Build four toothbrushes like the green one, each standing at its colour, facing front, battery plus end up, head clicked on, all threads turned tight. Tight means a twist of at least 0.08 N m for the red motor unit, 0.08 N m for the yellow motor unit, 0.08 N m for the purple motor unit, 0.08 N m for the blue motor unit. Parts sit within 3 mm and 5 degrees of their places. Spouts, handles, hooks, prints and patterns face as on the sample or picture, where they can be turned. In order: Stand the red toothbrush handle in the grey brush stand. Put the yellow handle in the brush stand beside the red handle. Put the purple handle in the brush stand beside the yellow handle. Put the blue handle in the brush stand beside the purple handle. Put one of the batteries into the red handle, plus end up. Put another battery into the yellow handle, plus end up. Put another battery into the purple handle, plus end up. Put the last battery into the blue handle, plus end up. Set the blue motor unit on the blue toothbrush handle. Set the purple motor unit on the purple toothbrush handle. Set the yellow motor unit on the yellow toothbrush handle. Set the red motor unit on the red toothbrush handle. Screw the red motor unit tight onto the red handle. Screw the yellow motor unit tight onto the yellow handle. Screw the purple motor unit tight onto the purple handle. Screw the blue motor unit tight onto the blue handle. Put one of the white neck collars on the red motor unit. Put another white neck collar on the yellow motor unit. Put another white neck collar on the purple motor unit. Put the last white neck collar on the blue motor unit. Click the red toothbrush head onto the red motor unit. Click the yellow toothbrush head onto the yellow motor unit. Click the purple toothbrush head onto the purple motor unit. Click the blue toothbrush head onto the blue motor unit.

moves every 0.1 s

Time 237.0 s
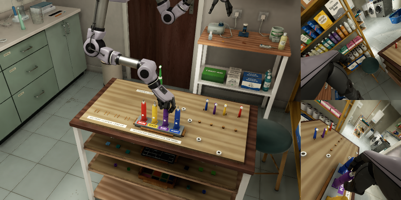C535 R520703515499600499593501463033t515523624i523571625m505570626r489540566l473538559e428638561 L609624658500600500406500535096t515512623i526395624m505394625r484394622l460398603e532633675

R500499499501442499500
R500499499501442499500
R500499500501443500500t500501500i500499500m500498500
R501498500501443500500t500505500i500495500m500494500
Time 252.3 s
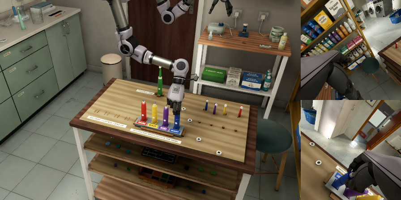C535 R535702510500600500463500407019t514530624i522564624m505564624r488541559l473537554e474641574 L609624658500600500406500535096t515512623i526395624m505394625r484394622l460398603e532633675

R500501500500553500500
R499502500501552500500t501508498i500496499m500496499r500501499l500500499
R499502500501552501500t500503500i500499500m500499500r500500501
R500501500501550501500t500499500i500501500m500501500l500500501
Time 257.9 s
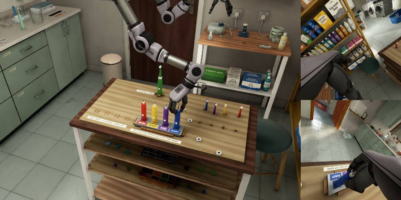C535 R535702509501600500407501464020t514529624i522564625m505563625r488543556l472540551e495631563 L609624658500600500406500535096t515512623i526395624m505394625r484394622l460398603e532633675

R499500501501529501500
Rt501500500i500502500m500501500
Rt501500500m500501500
Rt501496500i500504500m500505500
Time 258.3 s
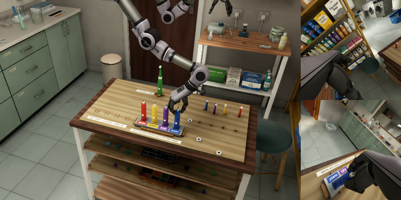C535 R535702510501600500401501488023t515527624i522567625m505565625r488543556l472540551e500626559 L609624658500600500406500535096t515512623i526395624m505394625r484394622l460398603e532633675

R500500499500498500500t500495500i500505500m500506500r500498504l500499503
R500500500500480500500t500496500i500503500r500497506l501498505
R500500500500459500500r500497507l501498506
R499501502500446500500r500499506l500499505
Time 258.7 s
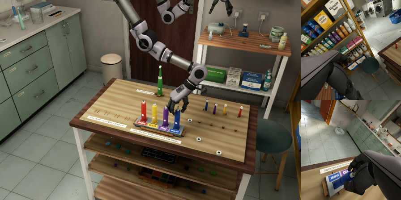C535 R535702509501600501407501463033t515523624i523571625m505570625r489540562l473538556e495631563 L609624658500600500406500535096t515512623i526395624m505394625r484394622l460398603e532633675

R499500501499442500500
R500500501499442500500r500501502l500500502
R499500501499441500500
R500499500499442500500r500500501
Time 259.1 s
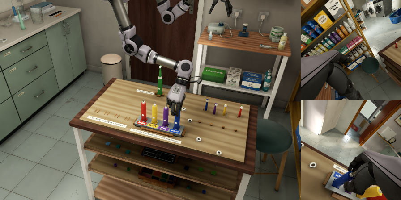C535 R535703510500600501462501407033t515523624i523570625m505571625r489540565l473537559e475641573 L609624658500600500406500535096t515512623i526395624m505394625r484394622l460398603e532633675

R499499500499442499500
R499499499499442499500
R499499499499442499500
R499499499499442499500
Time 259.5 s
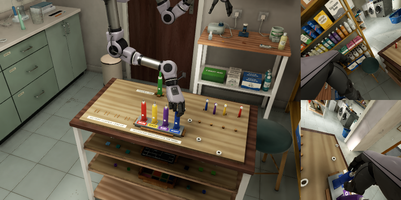C535 R535703510499600500542501409033t515523624i523570625m505571625r489540566l473537559e455644572 L609624658500600500406500535096t515512623i526395624m505394625r484394622l460398603e532633675

R500499500500443499500
R500499500500442499500
R500498499500442499500
R500499499501443499500
